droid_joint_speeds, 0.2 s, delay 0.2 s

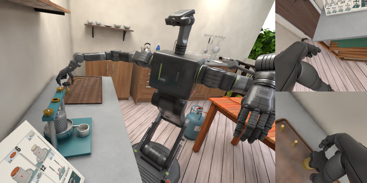R joints 129 102 -128 79 82 -50 1, 362 -699 88, -2 -1 -100, 93 -37 -1, 69, tips 15 5 124, 24 89 126, 6 89 126, -10 40 66, -21 39 59. L joints 97 93 -62 131 88 -85 38, 342 365 295, 0 0 -100, -100 1 0, 96, tips 15 12 123, 21 -106 124, 4 -106 125, -13 -107 122, -28 -104 102. Torso joints 273. Base. Camera 835 276 535, -76 -50 -42, -59 80 13

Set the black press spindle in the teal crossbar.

[0.00, 0.00, 0.00, 0.00, 0.00, 0.00, 0.00, 0.44, 0.001, 0.013, 0.000, 0.000, -0.016, 0.000, 0.000, -0.021, 0.000, 0.000, 0.000, 0.000, 0.000, 0.000, 0.000, 0.00, 0.00, 0.00, 0.00, 0.00, 0.00, 0.00, 0.00, 0.000, 0.000, 0.000, 0.000, 0.000, 0.000, 0.000, 0.000, 0.000, 0.000, 0.000, 0.000, 0.000, 0.000, 0.000, 0.000, 0.000, 0.000, 0.00]
